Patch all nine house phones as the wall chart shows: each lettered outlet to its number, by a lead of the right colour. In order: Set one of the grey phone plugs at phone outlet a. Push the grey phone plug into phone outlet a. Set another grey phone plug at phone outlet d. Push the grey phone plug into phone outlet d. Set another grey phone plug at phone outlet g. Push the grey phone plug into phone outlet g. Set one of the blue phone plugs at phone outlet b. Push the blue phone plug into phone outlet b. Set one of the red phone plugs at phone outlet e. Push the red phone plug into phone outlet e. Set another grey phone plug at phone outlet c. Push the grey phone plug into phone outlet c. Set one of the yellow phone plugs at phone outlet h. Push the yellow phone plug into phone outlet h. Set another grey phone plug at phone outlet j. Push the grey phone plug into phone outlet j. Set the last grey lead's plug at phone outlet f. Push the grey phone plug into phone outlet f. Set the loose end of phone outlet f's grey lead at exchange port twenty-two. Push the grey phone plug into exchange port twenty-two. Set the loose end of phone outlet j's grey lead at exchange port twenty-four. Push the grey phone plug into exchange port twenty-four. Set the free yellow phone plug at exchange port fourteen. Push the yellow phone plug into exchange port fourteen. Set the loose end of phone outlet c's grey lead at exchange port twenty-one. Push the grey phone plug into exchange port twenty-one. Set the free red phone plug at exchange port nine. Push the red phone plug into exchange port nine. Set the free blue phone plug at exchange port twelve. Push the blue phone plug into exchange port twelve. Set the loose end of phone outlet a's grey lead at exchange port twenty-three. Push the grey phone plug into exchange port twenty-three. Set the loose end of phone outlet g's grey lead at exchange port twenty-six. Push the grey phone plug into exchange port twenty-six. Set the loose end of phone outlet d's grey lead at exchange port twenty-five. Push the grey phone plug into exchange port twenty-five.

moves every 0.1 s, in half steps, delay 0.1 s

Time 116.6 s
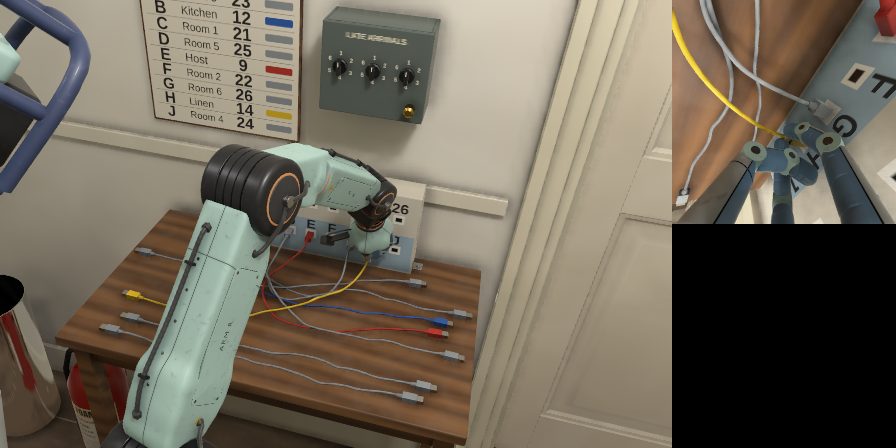C535 R530694505511589544522455587014t500525608i510503647m489503647e479600413

hold
R502500504
hold
hold
Rt500501502i507504500m493504500
Rt500501500
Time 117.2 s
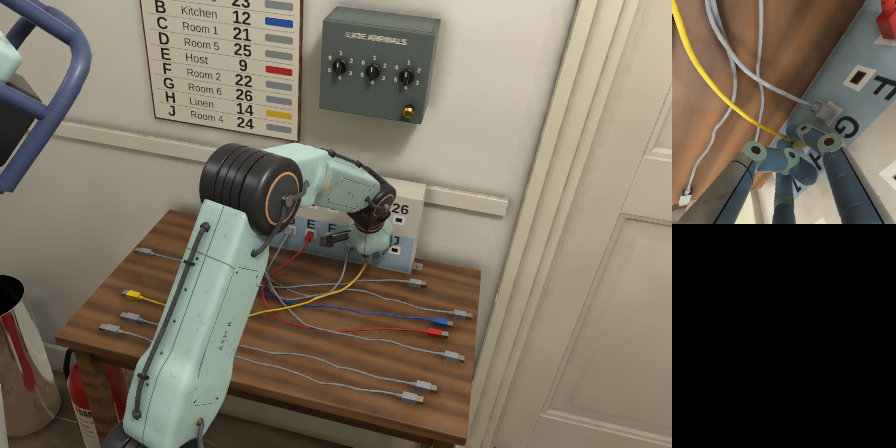C535 R530694504511589544522455587016t500525608i510506648m489506648e479599412

Rt500500499i506504500m493504500
Ri506505499m493504499
Ri507505500m495503500
Rt500500501i505503500
hold
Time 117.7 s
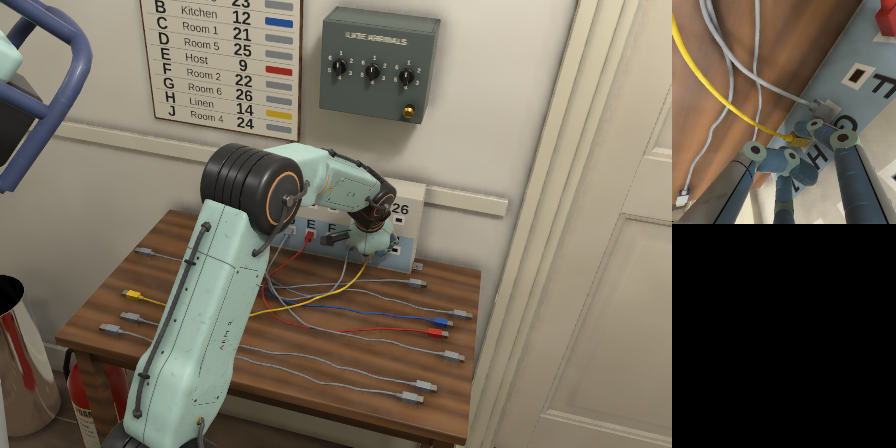C535 R530694505511589544521455586032t500525607i520512647m479512647e479600413

Rt500500502
Rt500500502m500500499
Rt500500502i500500499
Rt500500502
hold
R500498497
R505480483500504500500
R511464464500508500500
R514462440500522500500
R516472426500536500500
